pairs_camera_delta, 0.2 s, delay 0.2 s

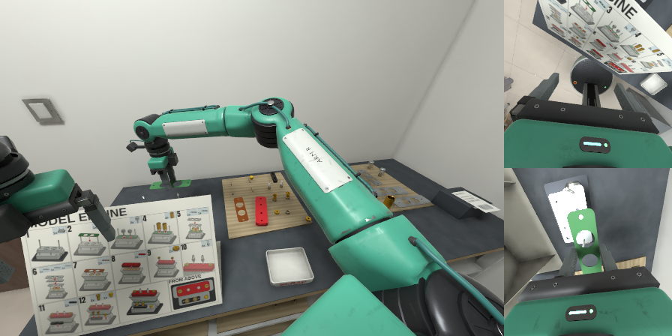R -303 53 625, 1 84 54, -11 -54 84, 43. L -293 126 257, 0 84 54, 85 -29 45, 110. Base. Head -32 33. Camera 564, 0 -84 -54

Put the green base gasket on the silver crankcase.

R: position x=-42 y=+20 z=-13 rotation rx=+0.0 ry=-0.2 rz=+0.9 grip=-4 | L: position x=+0 y=+0 z=+0 rotation rx=+0.1 ry=+0.0 rz=+0.0 | base forward=+0 left=+0 turn_left=+0.0
